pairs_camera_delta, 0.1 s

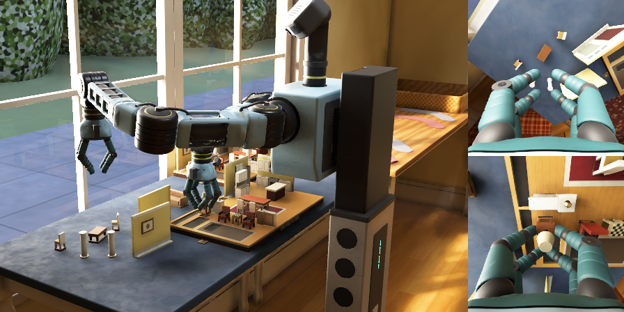R -95 144 1824, -1 96 27, 84 16 -51, 21, tips 19 -19 131, 19 18 131, -19 7 128, -19 -9 128. L -366 29 1643, -1 96 27, 95 -7 29, 16, tips 19 16 131, 19 -16 131, -19 -16 131, -19 16 131. Base. Camera 671, 1 -96 -27

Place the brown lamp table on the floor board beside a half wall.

R: position x=+0 y=+3 z=+1 rotation rx=-0.1 ry=+0.0 rz=+0.1 grip=-15 thumb thumb_x=+0 thumb_y=+8 thumb_z=-2 index index_x=+0 index_y=-12 index_z=-4 middle middle_x=+0 middle_y=+0 middle_z=+0 ring ring_x=+0 ring_y=+0 ring_z=+0 | L: position x=+0 y=+0 z=+0 grip=+1 thumb thumb_x=+0 thumb_y=+0 thumb_z=+0 index index_x=+0 index_y=+0 index_z=+0 middle middle_x=+0 middle_y=+0 middle_z=+0 ring ring_x=+0 ring_y=+0 ring_z=+0 | base forward=+0 left=+0 turn_left=+0.0
